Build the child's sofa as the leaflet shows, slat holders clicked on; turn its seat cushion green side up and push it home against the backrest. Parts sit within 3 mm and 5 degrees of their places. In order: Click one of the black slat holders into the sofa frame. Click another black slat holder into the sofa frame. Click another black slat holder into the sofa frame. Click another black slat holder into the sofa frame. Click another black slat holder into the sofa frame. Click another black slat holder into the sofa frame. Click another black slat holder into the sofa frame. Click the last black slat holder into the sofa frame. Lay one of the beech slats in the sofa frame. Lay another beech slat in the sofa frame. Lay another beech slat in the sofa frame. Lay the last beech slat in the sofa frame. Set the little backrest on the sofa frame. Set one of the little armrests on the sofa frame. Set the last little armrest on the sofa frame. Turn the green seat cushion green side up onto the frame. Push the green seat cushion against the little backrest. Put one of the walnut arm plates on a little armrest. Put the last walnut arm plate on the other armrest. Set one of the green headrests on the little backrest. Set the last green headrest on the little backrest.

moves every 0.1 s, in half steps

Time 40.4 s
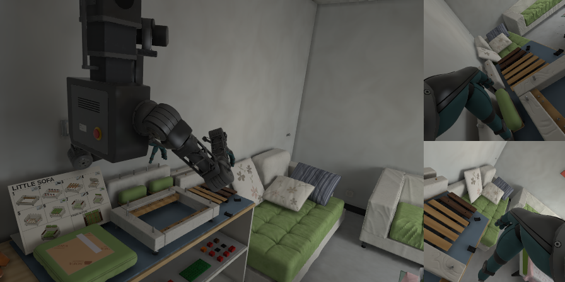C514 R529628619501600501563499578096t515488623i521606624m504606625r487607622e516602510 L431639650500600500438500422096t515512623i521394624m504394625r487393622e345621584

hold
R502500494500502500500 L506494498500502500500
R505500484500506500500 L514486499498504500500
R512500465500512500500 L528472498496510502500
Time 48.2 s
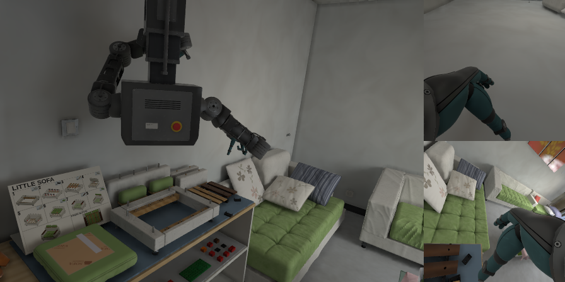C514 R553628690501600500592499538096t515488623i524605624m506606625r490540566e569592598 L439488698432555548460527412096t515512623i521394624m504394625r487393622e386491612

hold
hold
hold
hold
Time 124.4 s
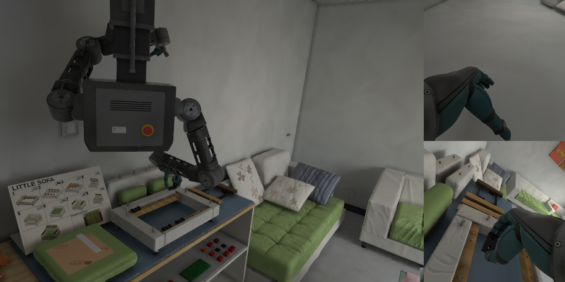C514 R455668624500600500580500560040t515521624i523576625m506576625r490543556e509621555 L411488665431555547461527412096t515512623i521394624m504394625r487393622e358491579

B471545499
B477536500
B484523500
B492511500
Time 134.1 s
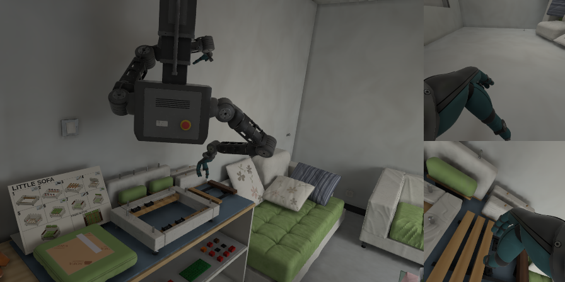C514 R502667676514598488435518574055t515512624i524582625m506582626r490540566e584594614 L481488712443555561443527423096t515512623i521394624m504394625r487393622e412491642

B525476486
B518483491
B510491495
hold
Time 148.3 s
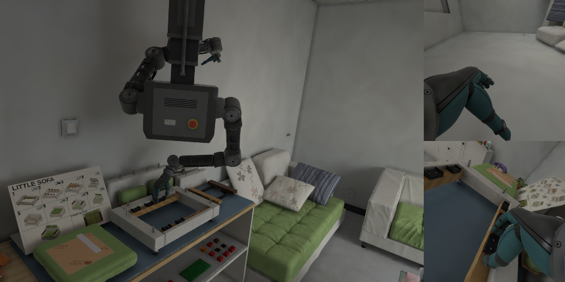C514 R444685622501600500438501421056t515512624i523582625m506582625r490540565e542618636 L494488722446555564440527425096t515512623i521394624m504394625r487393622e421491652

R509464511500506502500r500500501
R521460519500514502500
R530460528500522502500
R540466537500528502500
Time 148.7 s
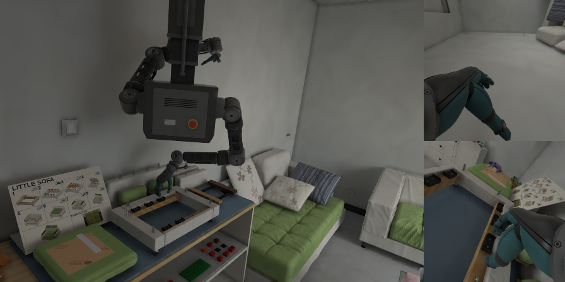C514 R447678625500600500432500427055t515512624i523582625m506582625r490540566e549617637 L494488722446555564440527425096t515512623i521394624m504394625r487393622e421491652

R547474545500534504500
R555482552500536506500
R557484552500538506500
R555484552502538504500
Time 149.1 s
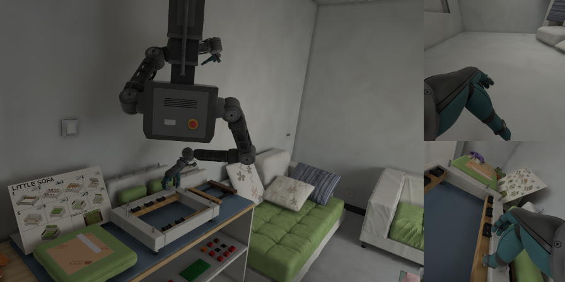C514 R457673635496600500416497446055t515512624i523582625m506582625r490540566e564612633 L494488722446555564440527425096t515512623i521394624m504394625r487393622e421491652

R553486552502538504500
R553488552500538504500
R555492552500540506500
R555498552500540506500
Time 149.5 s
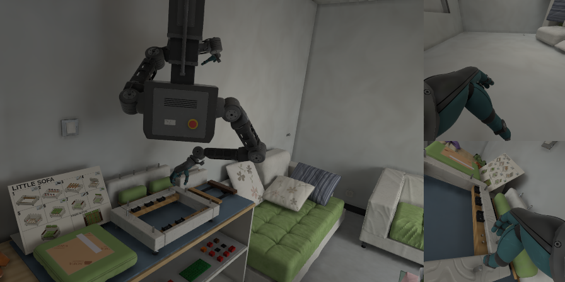C514 R468670645493600502405494470055t515512624i523582625m506582625r490540566e577606628 L494488722446555564440527425096t515512623i521394624m504394625r487393622e421491652

R555504550502538506500
R555510552502538504500
R555516550500538504500
R555522552500540504500
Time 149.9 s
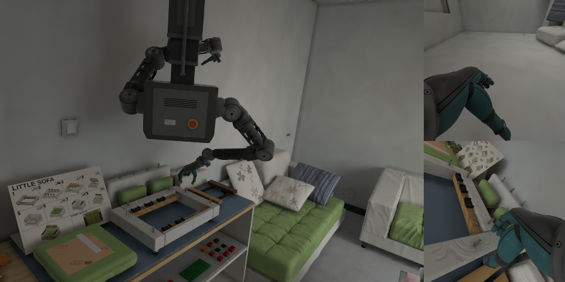C514 R479672656490599504401490496055t515512624i523582625m506582625r490540566e585601622 L494488722446555564440527425096t515512623i521394624m504394625r487393622e421491652

R553526552502540506500
R553530550502538506500
R555530550500538504500
R555530552500538504500
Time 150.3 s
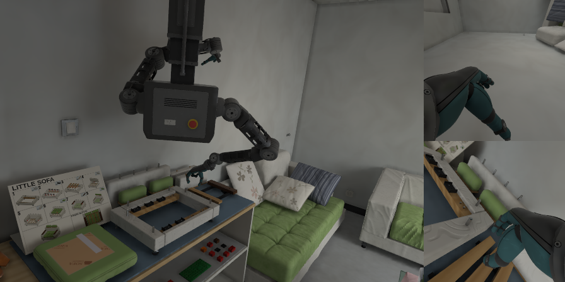C514 R489677666488599507404487523055t515512624i523582625m506582625r490540566e590598617 L494488722446555564440527425096t515512623i521394624m504394625r487393622e421491652

R553530552502540504500
R553530552502540504500
R553530550502538504500
R553530552502538504500
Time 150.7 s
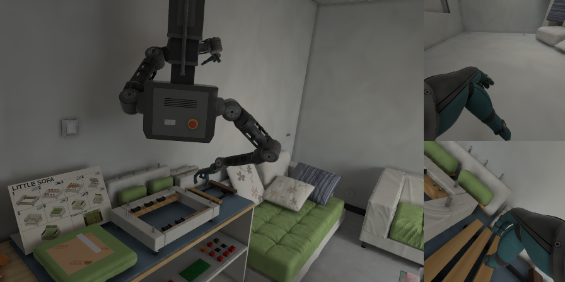C514 R500683677487599511414483548055t515512624i523582625m506582625r490540566e590599611 L494488722446555563440527425096t515512623i521394624m504394625r487393622e421491652

R553530552500538504500
R553530550500538504500
R551530550502538504500
R545532541502534504500
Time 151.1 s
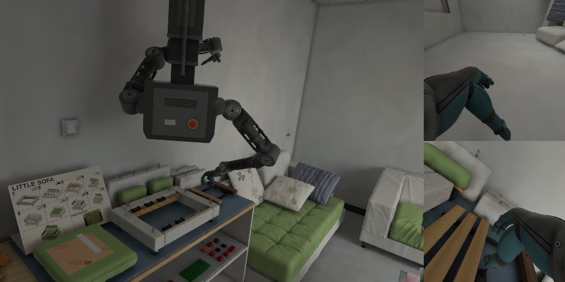C514 R511689688487598514430481569055t515512624i523582625m506582625r490540566e586604605 L494488722446555563440527425096t515512623i521394624m504394625r487393622e421491652

R538532533500528504500
R528526526500520502500
R515522515502512500500
R506514506
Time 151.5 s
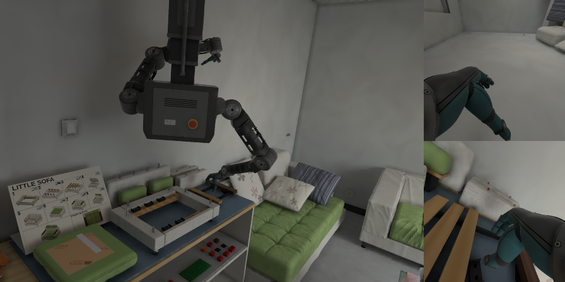C514 R516694693487598516442479579055t515512624i523582625m506582625r490540566e582608602 L494488722446555563440527425096t515512623i521394624m504394625r487393622e421491652

hold
R502500502500500500500
hold
hold
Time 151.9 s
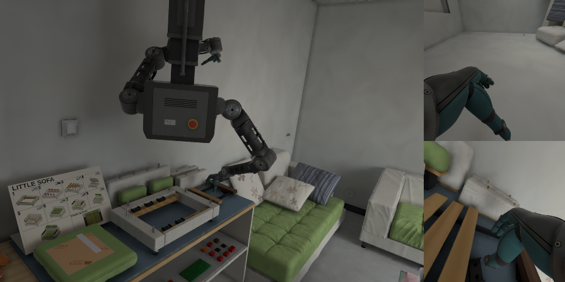C514 R517695693487598517442479579055t515512624i523582625m506582625r490540566e581609602 L494488722446555563440527425096t515512623i521394624m504394625r487393622e421491652

R500514500
R500528498
R500538496500502498500
R500538498
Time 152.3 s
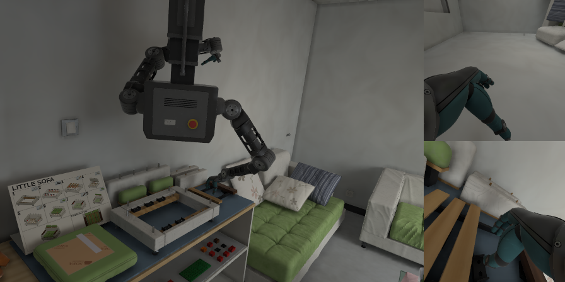C514 R517700693488598517442479579055t515512624i523582625m506582625r490540566e580610603 L494488722446555563440527425096t515512623i521394624m504394625r487393622e421491652

R500532498
R502522502
R500510502
R494504502
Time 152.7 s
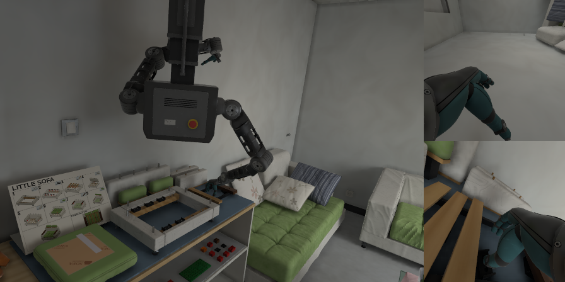C514 R517705693488598517443479579055t515512624i523582625m506582625r490540566e578611605 L494488722446555563440527425096t515512623i521394624m504394625r487393622e421491652

R490500503
R485500507
R483500511
R479500515
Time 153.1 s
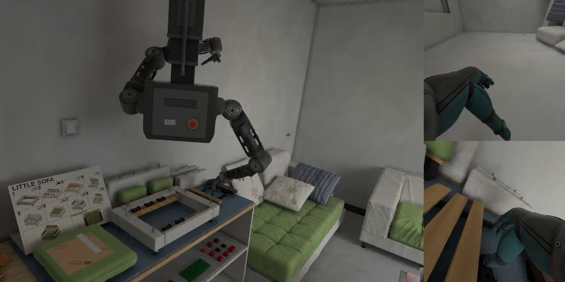C514 R514705694488598517443479579055t515512624i523582625m506582625r490540566e576613605 L494488722446555563440527425096t515512623i521394624m504394625r487393622e421491652

R481500519
R481500519
R481500521
R483498521
